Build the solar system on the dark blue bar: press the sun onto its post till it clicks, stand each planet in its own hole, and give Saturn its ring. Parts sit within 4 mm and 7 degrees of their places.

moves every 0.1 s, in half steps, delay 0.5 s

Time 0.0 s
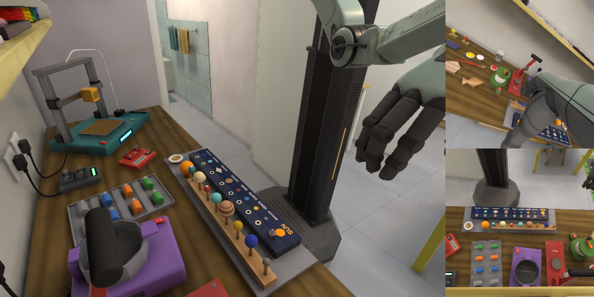C530 R572546324500600499405500469115t519487648i527625649m505626650r484626645e585521416

hold
R492500507t500503501i500496501m500496500r500496500
R482500516498502499500t500507501i500493501m500493500r500493500
R465500534494504499500t500510501i500491500m500490500r500490500
R445498554489504500500t500511500i500491500m500489500r500490500
R429500569487504499500t500510500i500490500m500489500r500490500
R422500575488506497500t500510500i500490500m500489500r500490500
R422502576488506497500t500511500i500489500m500490500r500489500
R422502575487506499500t500511500i500490500m500489500r500489500
R423502573487506499500t500503500i500499500m500499500r500494500
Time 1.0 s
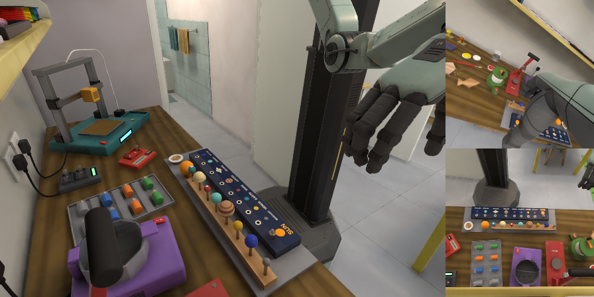C530 R564545331501600495404499471098t520498649i527614650m505615650r484615645e581528423

R422500575487506499500t500512500i500494500m500496500r500495500
R422500576489508500500t499500500i500498500r500498500
R422502575489508500500t500502500i500496500m500495500r500498500
R421502574487506499500t500507499i500495499m500496499
R422502575487506499500t501517498i500491499m500495499
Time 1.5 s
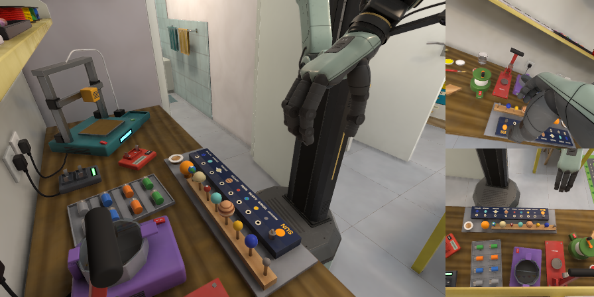C530 R542545351503598481403498476068t520513649i527600650m505600650r484599645e570543441

R422500575487506499500t500501500i500499500m500499500
R422500575487506499500t500492501i500504501m500502501
R422502575487508499500
R422502575487508499500t500495500
R423504573487506499500
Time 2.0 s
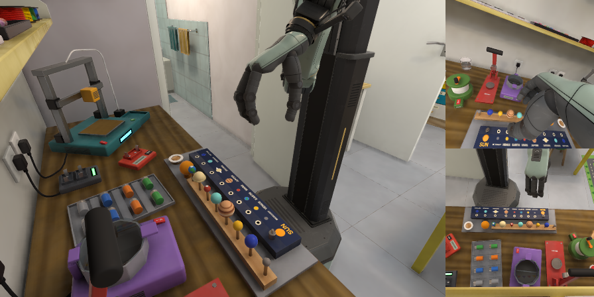C530 R521546371503595469402498482051t520524648i527592649m505595649r484597645e562552459

R423510573487506499500
R426526572487508501500
R432546568487508501500
R440562561486508498500
R445574554486508498500
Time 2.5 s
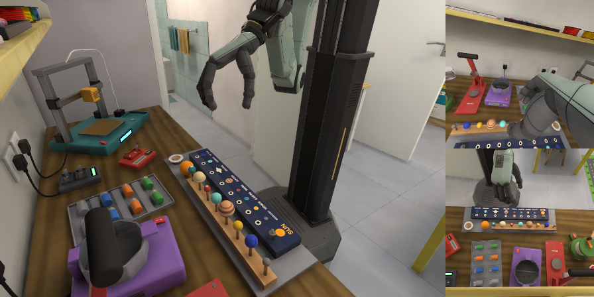C530 R499546391504590457401498488061t519516649i527596650m505596650r484597645e559556476

R449582549487508499500
R449584549487508499500
R450580548487506501500
R453576545488506501500
R465566533494506499500
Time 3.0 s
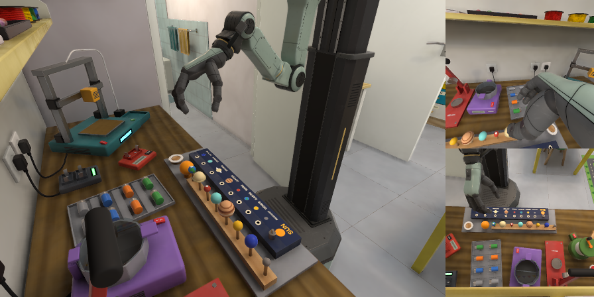C530 R480558408503584445400499494061t519516649i527596650m505596650r484597645e566558491

R484548517
R496530505500502500500
hold
hold
hold
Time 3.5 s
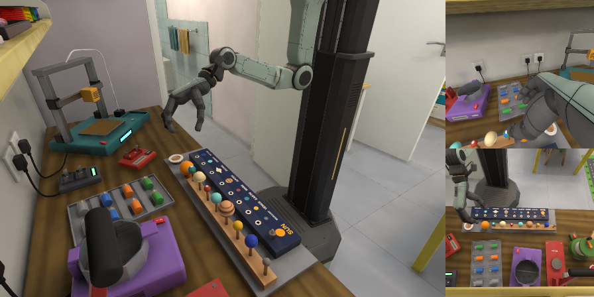C530 R467579420501577436400500499061t519516649i527596650m505596650r484597645e573558495

hold
R501506498
R501520498e502518501
R500536500e502536501
R500544500e502544501
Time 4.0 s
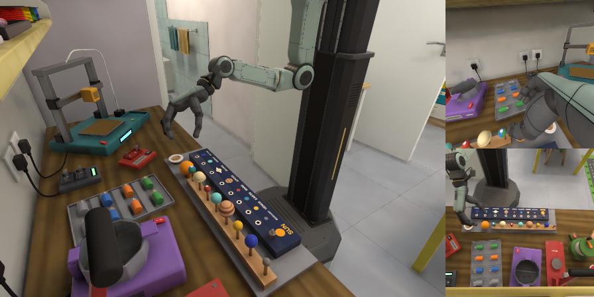C530 R467582420500577436400500500061t519516649i527596650m505596650r484597645e574558495

R500544500e502542501
R500538500e500540500
R500522500e498532499
hold
hold
hold
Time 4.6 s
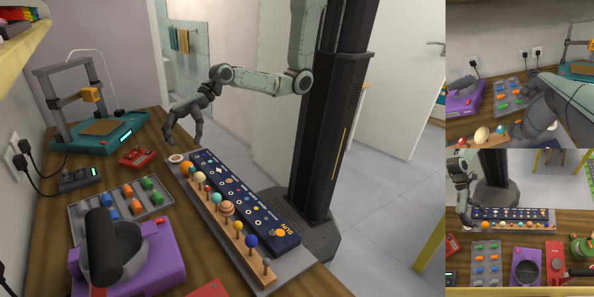C530 R467591420500577436400500500061t519516649i527596650m505596650r484597645e574567496

hold
R499510497
R500524496
R499542493
R499556493
